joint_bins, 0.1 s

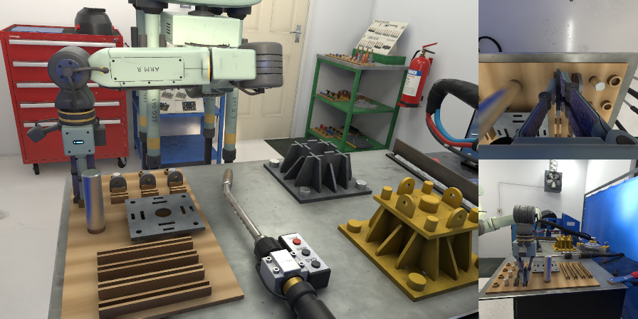R joints -8 106 89 105 74 87 -7, 562 -349 56, 0 0 -100, -100 1 0, 6. Torso joints 591. Base. Camera 1265 -314 432, -84 36 -40, 36 93 8

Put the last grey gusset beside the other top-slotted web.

127 130 125 127 125 131 129 0 128 128 128 128
